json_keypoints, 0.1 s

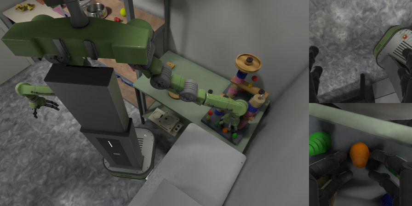R 42 -732 793, 0 0 -100, 29 96 0, 39, tips 18 -29 146, 18 26 147, -18 21 145, -18 -21 145. L 11 507 843, 0 0 -100, 51 -86 0, 126, tips 18 74 147, 18 -74 147, -18 -74 147, -18 74 147. Base. Camera -546 -357 1942, 53 9 -84, 12 -99 -3
{"right": {"points": [41.8, -732.3, 913.0, 33.3, -759.8, 792.9, 50.5, -703.8, 793.1], "thumb": [18.5, -28.7, 146.5], "index": [18.4, 25.9, 146.6], "middle": [-18.4, 20.6, 145.3], "ring": [-18.4, -21.0, 145.4]}, "left": {"points": [11.0, 507.5, 962.5, 48.3, 444.5, 842.6, -26.4, 570.1, 842.4], "thumb": [18.4, 74.0, 146.6], "index": [18.4, -74.1, 146.5], "middle": [-18.4, -74.1, 146.5], "ring": [-18.4, 74.1, 146.5]}, "base": [0.0, 0.0, 0.000]}

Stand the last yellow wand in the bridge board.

{"right": {"points": [41.8, -733.1, 914.1, 33.4, -759.8, 794.0, 50.2, -705.5, 794.2], "thumb": [19.0, -26.9, 146.5], "index": [18.4, 26.1, 146.5], "middle": [-18.4, 25.5, 146.4], "ring": [-18.4, -26.0, 146.4]}, "left": {"points": [11.0, 507.4, 962.4, 48.4, 444.5, 842.5, -26.4, 570.0, 842.4]}}
